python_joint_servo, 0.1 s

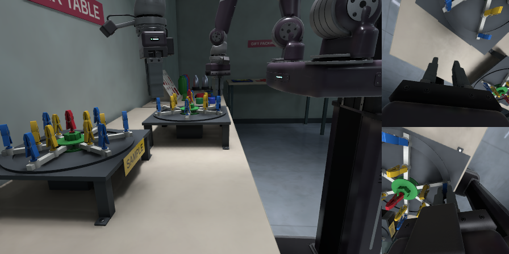R joints 11 3 41 118 2 17 48, 317 -237 168, 1 1 -100, -87 -49 -1, 11. L joints 6 5 62 58 0 56 -164, 474 233 234, -1 0 -100, 37 -93 0, 36. Torso joints 729. Base. Camera 347 750 291, 9 -96 -27, -100 -8 -3
right.servo_j([0.192, 0.054, 0.718, 2.067, 0.027, 0.291, 0.842])
right.gripper.move(0.011)
left.servo_j([0.108, 0.085, 1.076, 1.008, 0.001, 0.978, -2.868])
left.gripper.move(0.036)
torso.move(0.729)
base.move(0.000, 0.000, 0.000)

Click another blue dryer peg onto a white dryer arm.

right.servo_j([0.189, 0.059, 0.723, 2.064, 0.028, 0.283, 0.843])
right.gripper.move(0.000)
